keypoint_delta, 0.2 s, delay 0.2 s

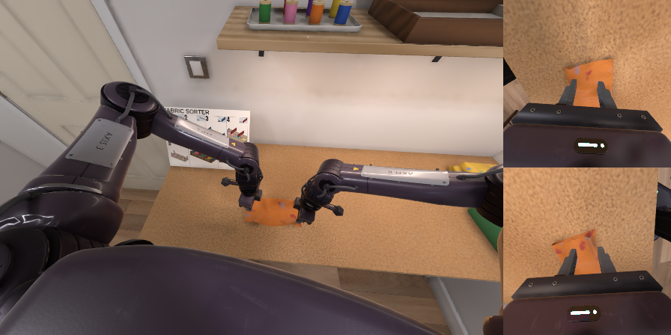R 193 655 240, -3 100 4, -30 3 -95, 39. L -4 655 288, 4 100 -1, 31 0 95, 39. Base. Camera 730, 0 81 59, 100 0 0

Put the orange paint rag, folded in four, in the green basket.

R490496489505499500476498514 L512495526521499483492499497 B500500500
